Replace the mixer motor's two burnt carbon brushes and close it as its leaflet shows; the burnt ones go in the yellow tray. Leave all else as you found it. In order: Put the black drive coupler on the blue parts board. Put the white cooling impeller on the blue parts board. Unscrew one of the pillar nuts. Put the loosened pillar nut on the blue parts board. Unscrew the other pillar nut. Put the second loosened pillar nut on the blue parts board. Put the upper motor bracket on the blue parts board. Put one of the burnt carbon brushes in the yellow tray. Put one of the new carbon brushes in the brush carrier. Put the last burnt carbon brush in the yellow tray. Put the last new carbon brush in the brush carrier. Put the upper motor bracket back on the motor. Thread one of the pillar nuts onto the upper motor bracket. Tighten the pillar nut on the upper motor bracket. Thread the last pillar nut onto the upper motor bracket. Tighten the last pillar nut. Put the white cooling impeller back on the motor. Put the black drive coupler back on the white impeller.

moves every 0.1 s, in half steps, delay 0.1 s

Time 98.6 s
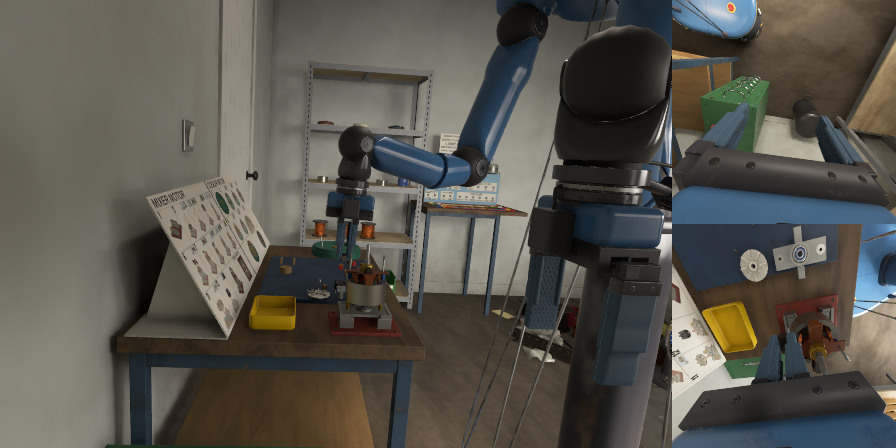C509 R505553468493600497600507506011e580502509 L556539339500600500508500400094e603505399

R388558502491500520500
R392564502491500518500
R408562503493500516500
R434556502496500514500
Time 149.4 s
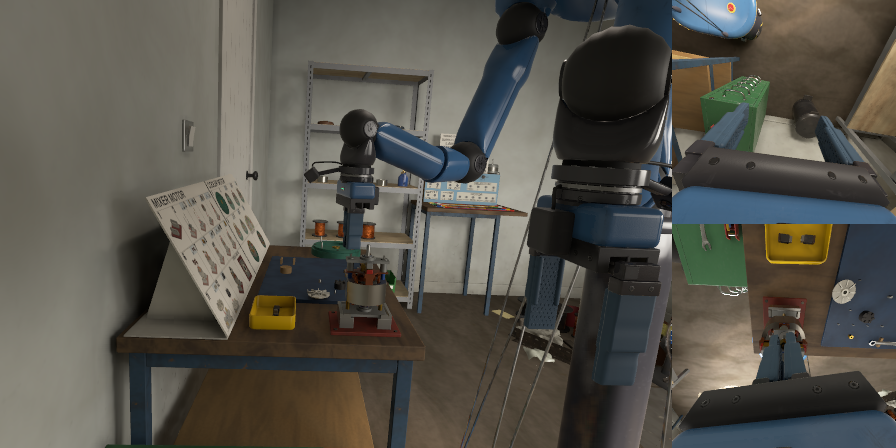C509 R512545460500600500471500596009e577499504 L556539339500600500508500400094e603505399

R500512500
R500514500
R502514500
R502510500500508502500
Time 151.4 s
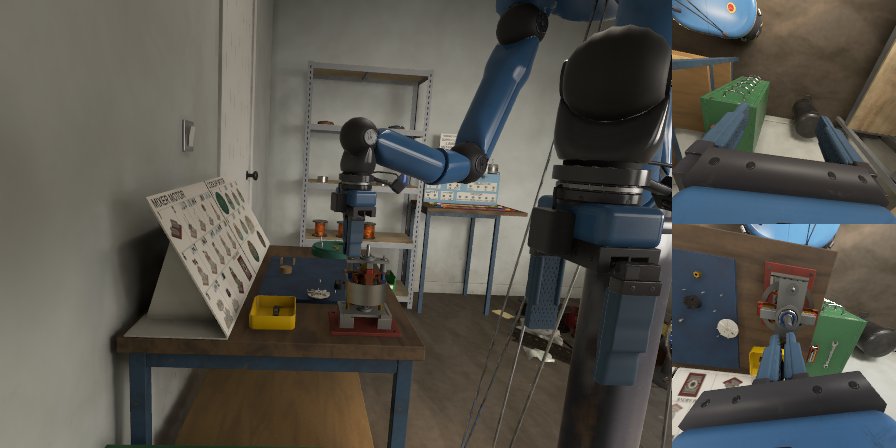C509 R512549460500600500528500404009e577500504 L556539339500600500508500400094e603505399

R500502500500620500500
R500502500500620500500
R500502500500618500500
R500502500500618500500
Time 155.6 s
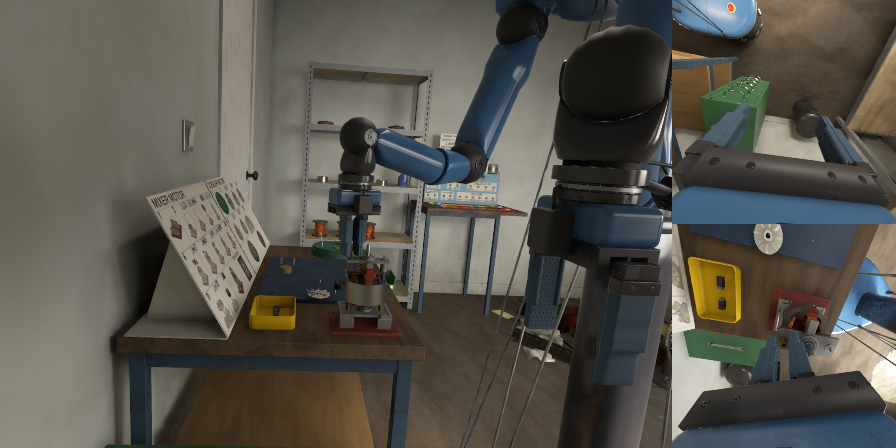C509 R512549460500600500585500553017e577500504 L556539339500600500508500400094e603505399

R500500500500394500483
R500498500500434500500
hold
hold
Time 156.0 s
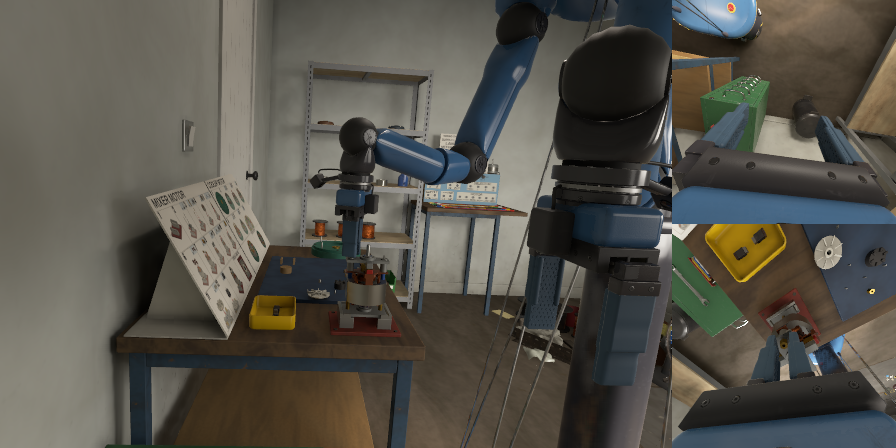C509 R512549460500600500529500596017e577500504 L556539339500600500508500400094e603505399

R502500500500500500500
hold
R502500500500508500500
R502500500500548500500
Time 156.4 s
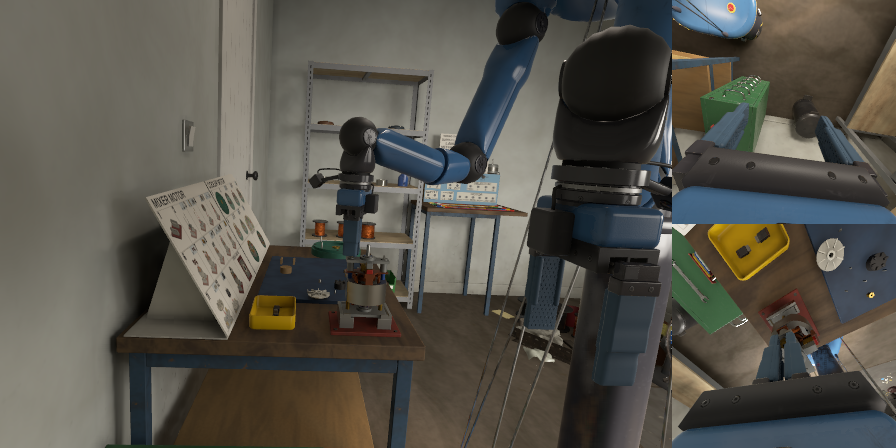C509 R512549460500600500528500596009e577500504 L556539339500600500508500400094e603505399

R502500500500592500500
R502500500500610500500
R502500500500614500500
R500500500500614500500
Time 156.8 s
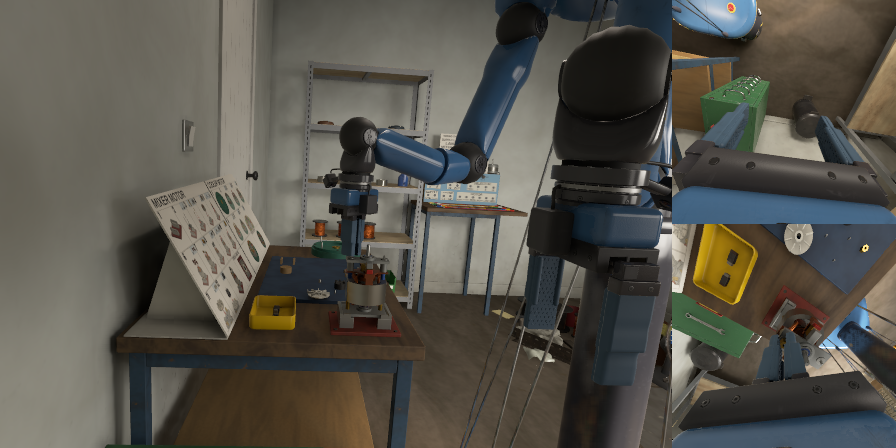C509 R512549460500600500576500565009e577500504 L556539339500600500508500400094e603505399

R500500500500614500500
R500500500500614500500
R500500500500616500500
R500500500500616500500
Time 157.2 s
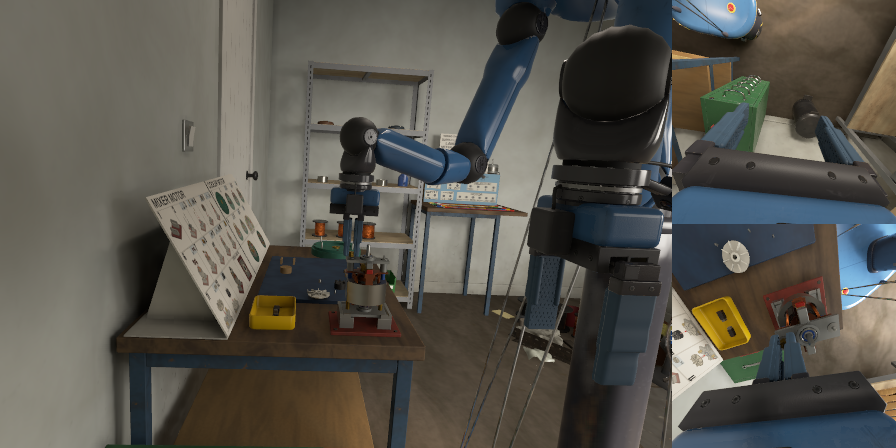C509 R512549460500600500599500484009e578500504 L556539339500600500508500400094e603505399

R500500500500614500500
R500500500500614500500
R500500500500614500500
R500500500500614500500
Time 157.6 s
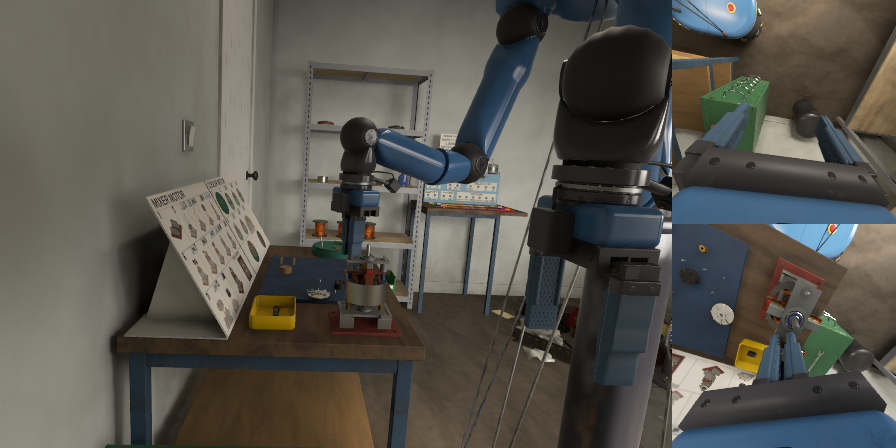C509 R512549460500600500551500414009e578500504 L556539339500600500508500400094e603505399

R500500500500614500500
R500500500500614500500
R500500500500614500500
R500500500500614500500
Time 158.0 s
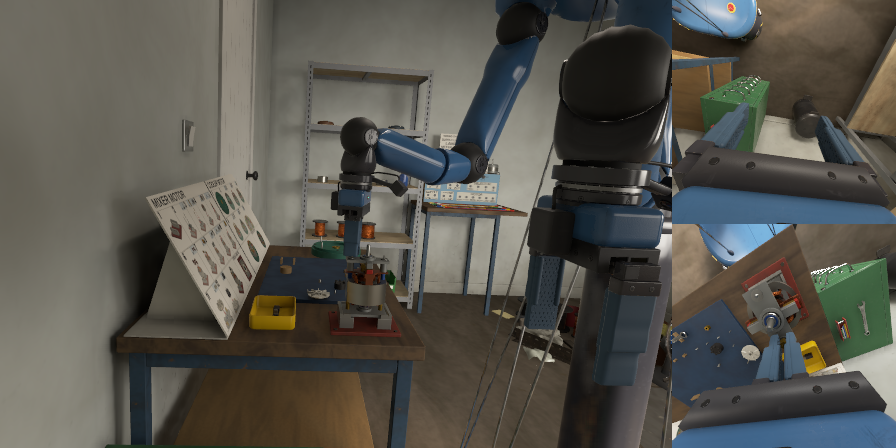C509 R512549460500600500467500406009e578500504 L556539339500600500508500400094e603505399

R500500502500614500500
R500500502500614500500
R500500502500614500500
R500500502500614500500
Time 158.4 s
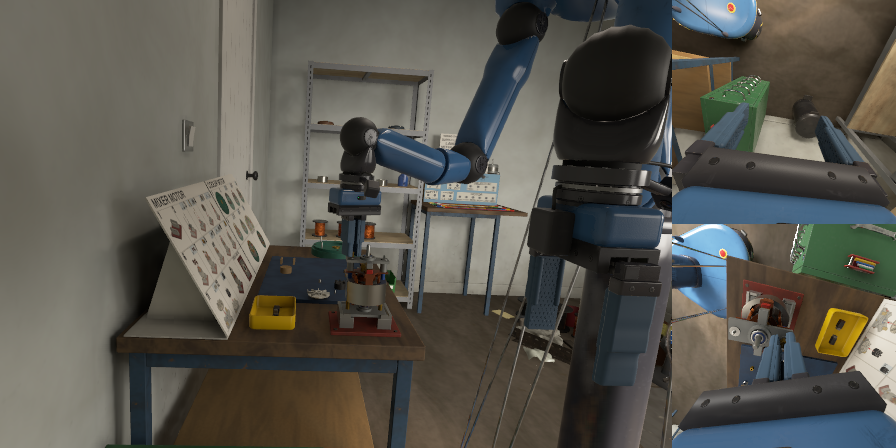C509 R512549460500600500407500464009e578500504 L556539339500600500508500400094e603505399

R500500502500616500500
R500500502500616500500
R500500502500606500510
R500498500500566500508
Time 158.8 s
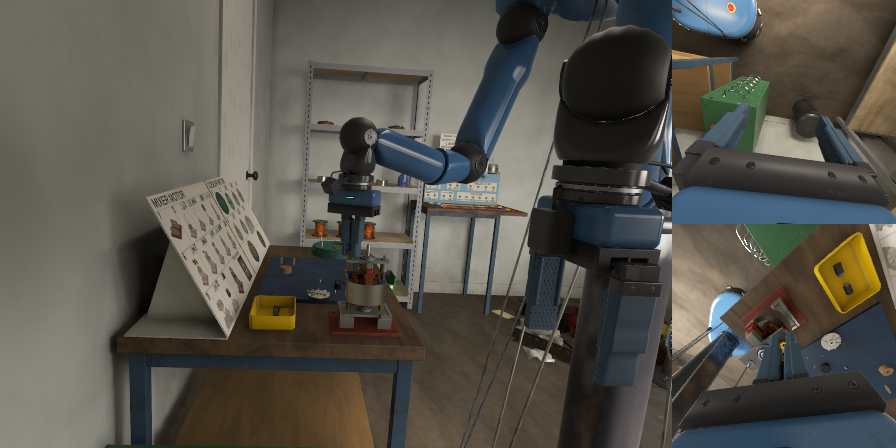C509 R512549460500600500413500549009e577500504 L556539339500600500508500400094e603505399

hold
hold
hold
R502500500500500500500
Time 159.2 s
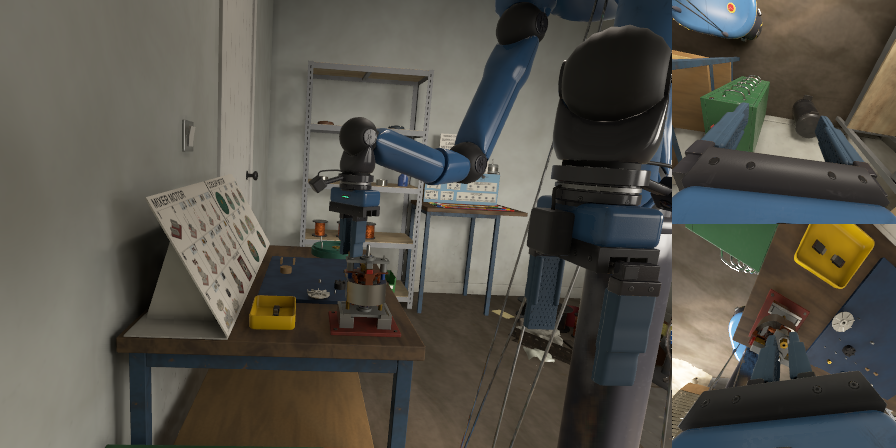C509 R512549460500600500431500572017e577500504 L556539339500600500508500400094e603505399

hold
R500500500
hold
hold
hold
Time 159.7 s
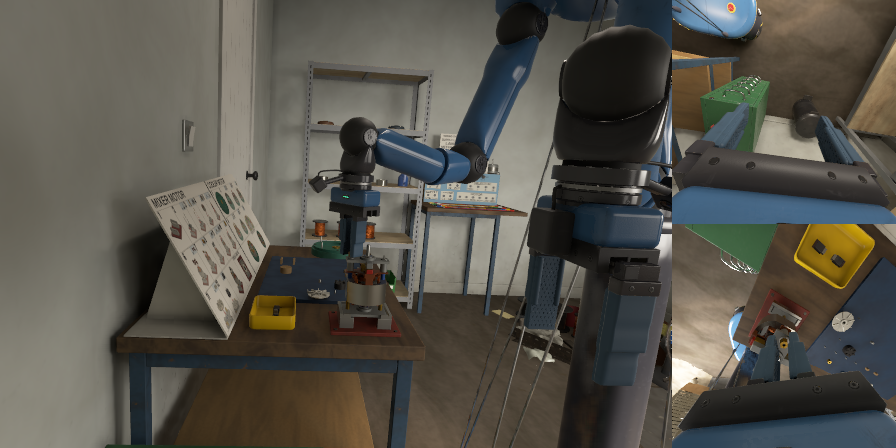C509 R512549460500600500431500572017e577500504 L556539339500600500508500400094e603505399

R500500500500452500500
R500500500500404500500
R502498500500386500500
R502498500500384500500
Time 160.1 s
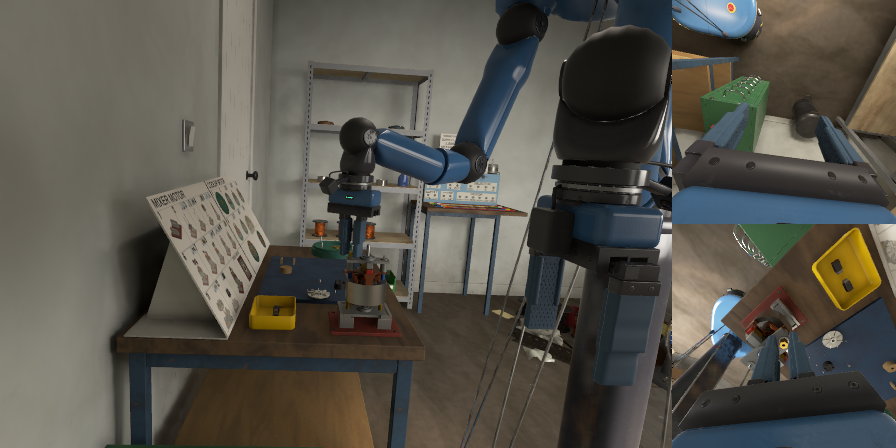C509 R512549460500600500406500533017e577500504 L556539339500600500508500400094e603505399

R500500500500386500500
R500500500500386500500
R500500500500386500500
R500500502500386500500
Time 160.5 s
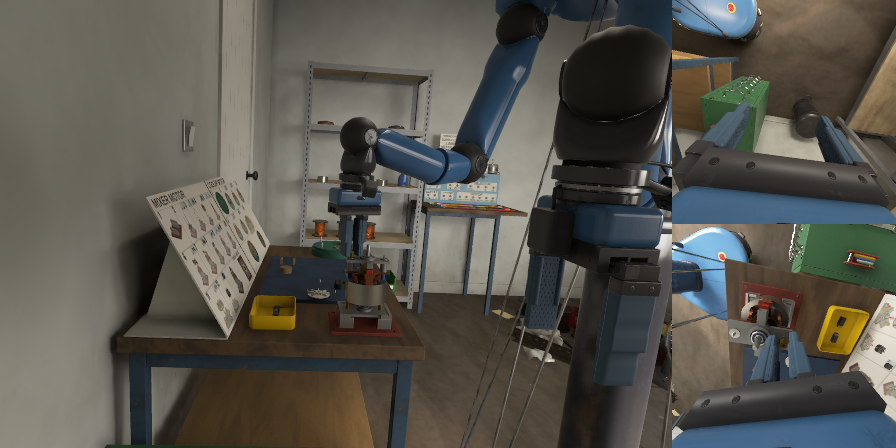C509 R512549460500600500414500449017e578500504 L556539339500600500508500400094e603505399

R500500502500386500500
R500498500500386500500
R500498500500386498500
R500500500500386498500
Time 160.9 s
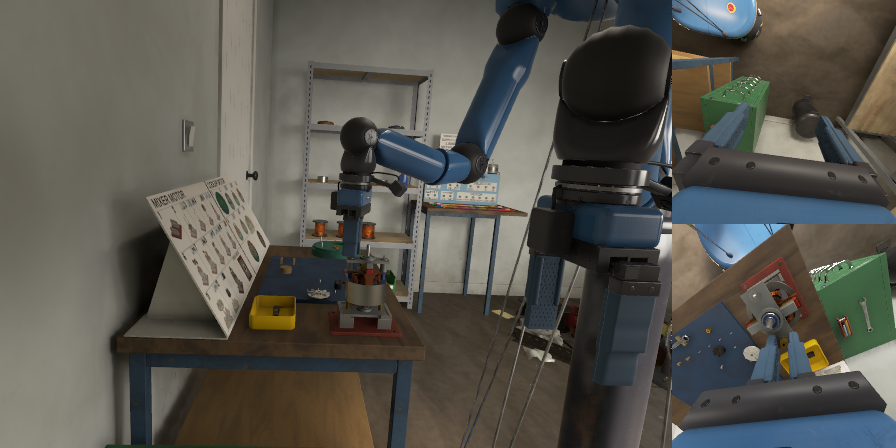C509 R512549460500600500484500401017e578500504 L556539339500600500508500400094e603505399

R500500500500386500500
R500500500500386500500
R502500500500386500500
R502498500500386500500
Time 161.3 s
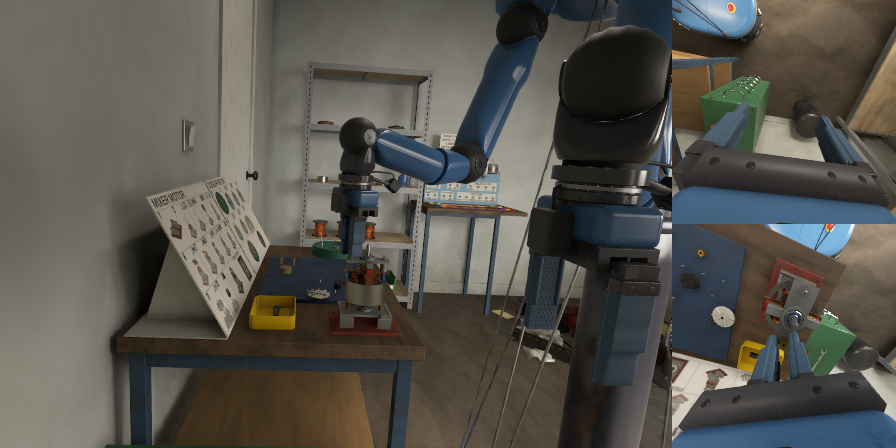C509 R512549460500600500565500424017e577500504 L556539339500600500508500400094e603505399

R500498500500386500500
R500500500500384500500
R500500500500384500500
R500500500500386500500
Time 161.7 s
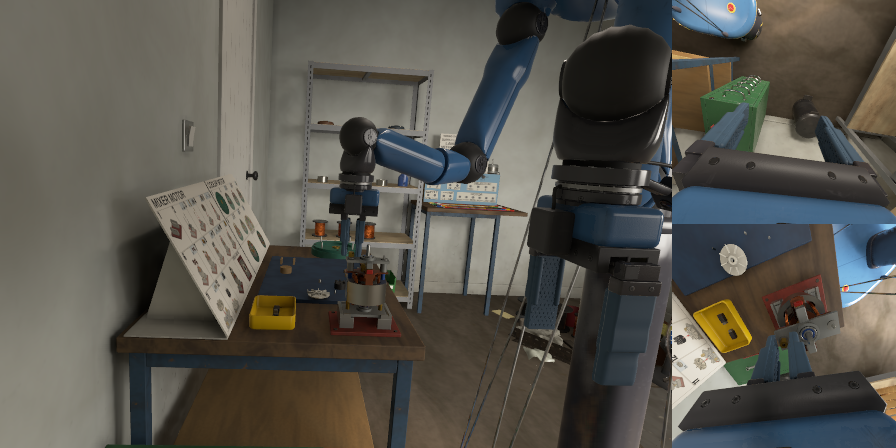C509 R512549460500600500600500502017e577500504 L556539339500600500508500400094e603505399

R500500500500386500500
R500498500500386500500
R500498500500386500500
R500500500500394500483
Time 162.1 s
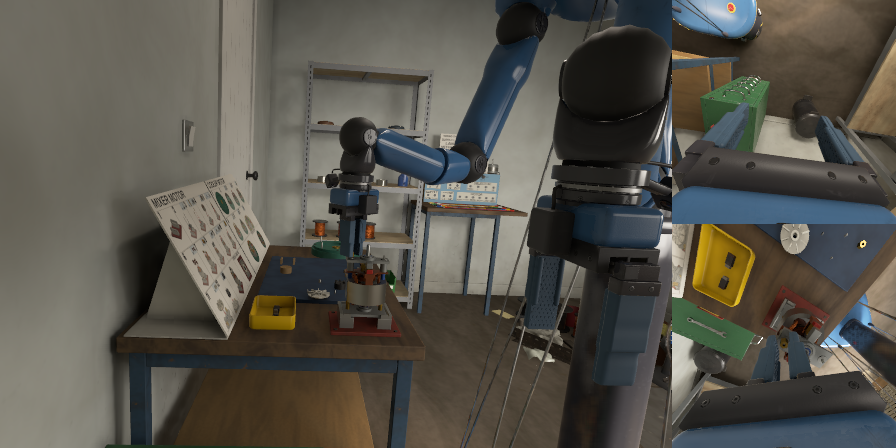C509 R512549460500600500563500577017e577500504 L556539339500600500508500400094e603505399

R500500500500434500500
hold
R502498500500496500500
hold
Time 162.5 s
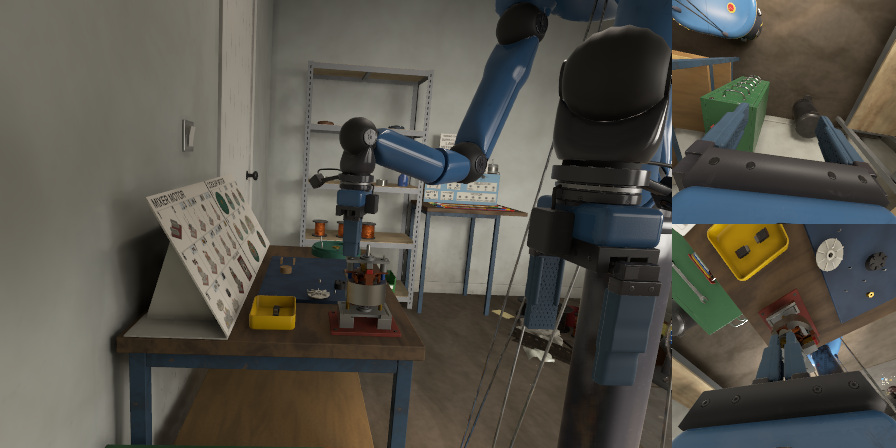C509 R512549460500600501528499596009e577500504 L556539339500600500508500400094e603505399

hold
R500500500498510500500
R500500500498550500500
R500500500500592500500
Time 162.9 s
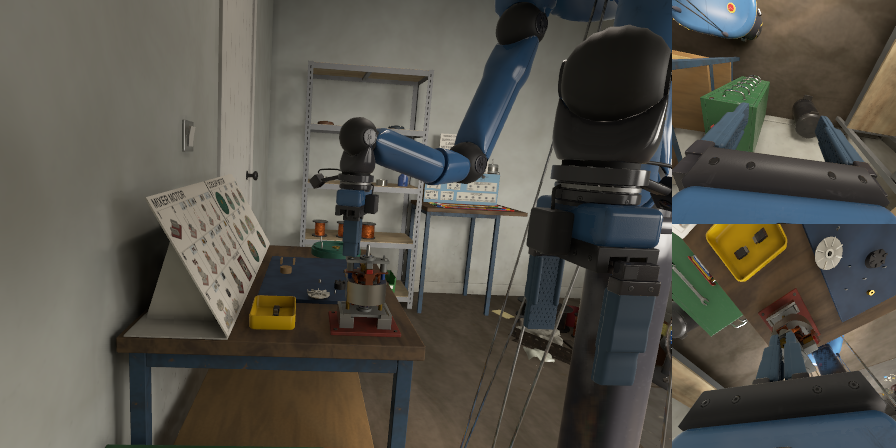C509 R512549460500600500535500594009e577500504 L556539339500600500508500400094e603505399

R500500500500610500500
R500498500500614500500
R500498500500614500500
R500498500500614500500
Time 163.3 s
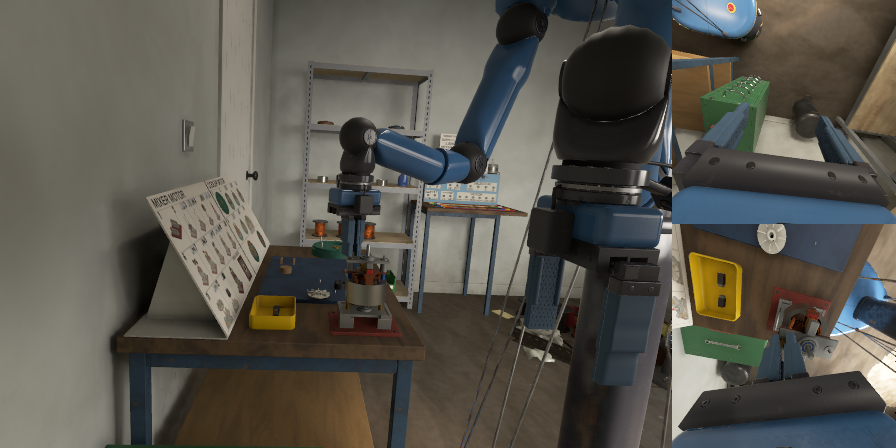C509 R512549460500600500593500537009e577500504 L556539339500600500508500400094e603505399

R500498500500614500500
R500498500500614500500
R500498500500614500500
R500498500500614500500
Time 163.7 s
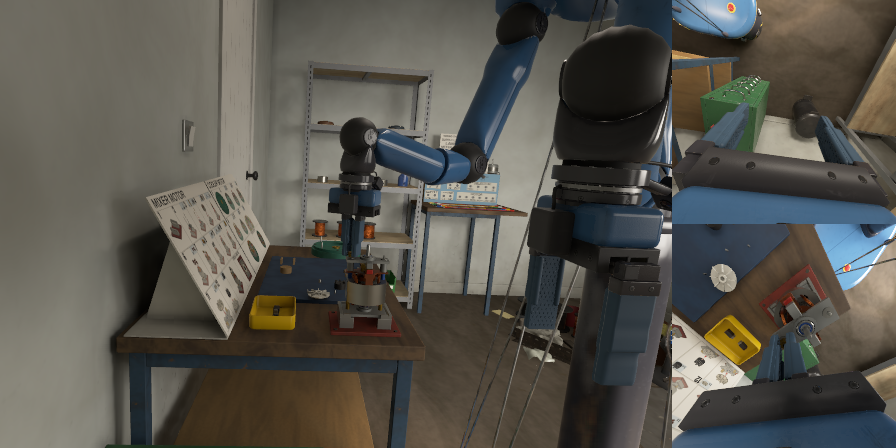C509 R512549460500600500588500453009e578500504 L556539339500600500508500400094e603505399

R500498500500614500500
R500498500500614500500
R500498500500616500500
R500498500500614500500
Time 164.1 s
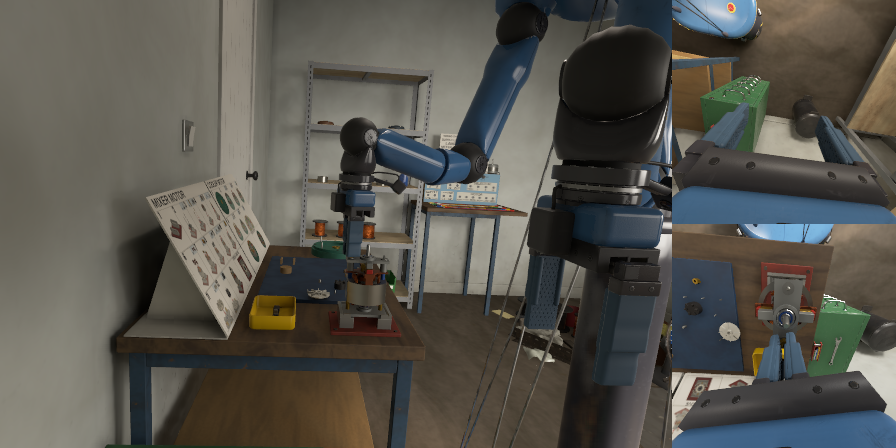C509 R512549460500600500521500402009e578500504 L556539339500600500508500400094e603505399

R500498500500614500500
R500498500500614500500
R500498500500614500500
R500498500500616500500
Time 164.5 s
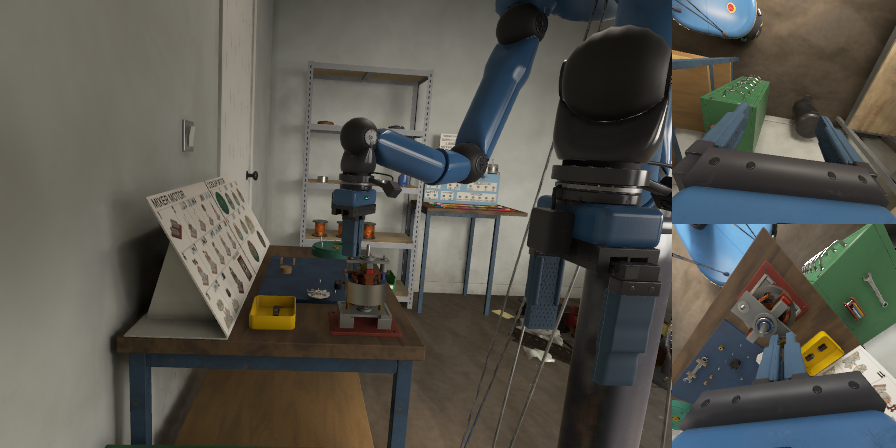C509 R512549460500600500439500421009e578500504 L556539339500600500508500400094e603505399

R500498500500616500500
R500498500500614500500
R500498502500614500500
R500498502500614500500
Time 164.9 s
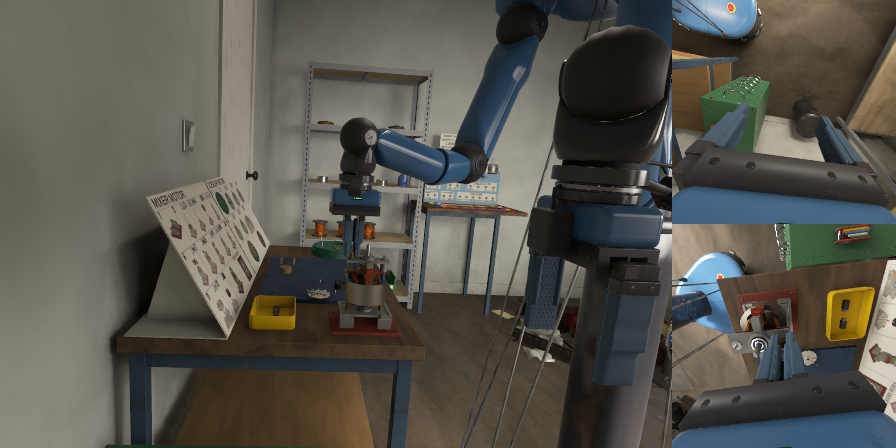C509 R512549460500600500400500496009e578500504 L556539339500600500508500400094e603505399

R500498500500614500500
R500498500500606500510
R500498500500566500508
R500498500500524500500
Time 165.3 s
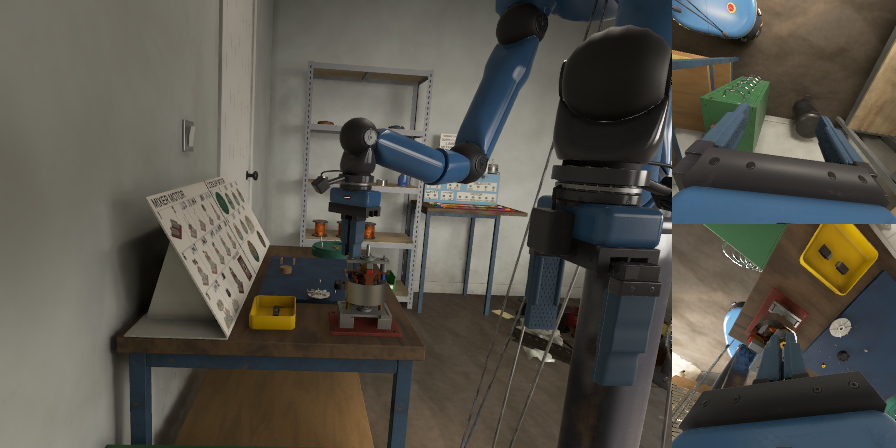C509 R512549460500600500428500569009e577500504 L556539339500600500508500400094e603505399

hold
hold
hold
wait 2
R502500502500452500500
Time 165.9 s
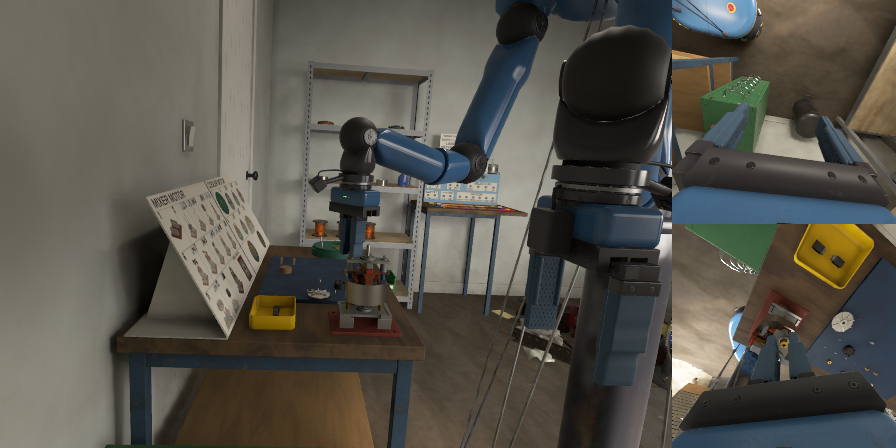C509 R512549460500600500431500572017e577500504 L556539339500600500508500400094e603505399

R502500502500402500500
R500500500500386500500
R500500500500386500500
R500498500500386500500
